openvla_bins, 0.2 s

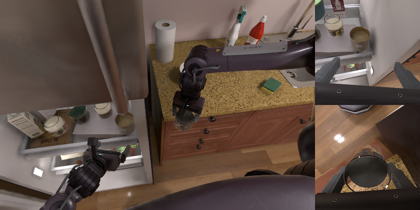R 116 47 705, 0 60 80, -94 -28 21, 82. L -175 163 654, 11 -21 97, 99 10 -9, 110. Camera 876, 0 -59 -80

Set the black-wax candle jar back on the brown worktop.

127 110 140 129 111 105 167 94 110 129 119 112 110 254
